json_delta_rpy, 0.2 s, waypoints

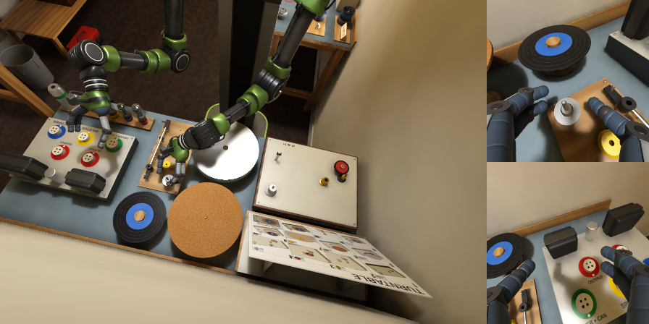R 589 -387 222, 72 -25 -64, -32 -95 0, 90, tips 0 -54 145, 12 53 146, -12 53 146. L 623 -155 85, 72 -30 -63, -51 -84 -18, 53, tips 0 36 145, 12 -34 146, -12 -35 146. Base. Camera 862 110 889, -41 0 -91, -19 98 9

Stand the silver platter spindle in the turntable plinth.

{"right": {"position": {"x": 0.2, "y": 0.3, "z": 0.7}, "thumb": {"thumb_x": 0.0, "thumb_y": -0.3, "thumb_z": 0.0}, "index": {"index_x": 0.0, "index_y": -0.6, "index_z": 0.7}, "middle": {"middle_x": 0.0, "middle_y": -0.6, "middle_z": 0.7}}, "left": {"position": {"x": 0.0, "y": 0.0, "z": -20.0}, "thumb": {"thumb_x": 0.0, "thumb_y": 0.2, "thumb_z": 0.5}, "index": {"index_x": 0.0, "index_y": -0.3, "index_z": 0.0}, "middle": {"middle_x": 0.0, "middle_y": 0.0, "middle_z": 0.1}}, "base": {"forward": 0.2, "left": 0.0, "turn_left": 0.0}}
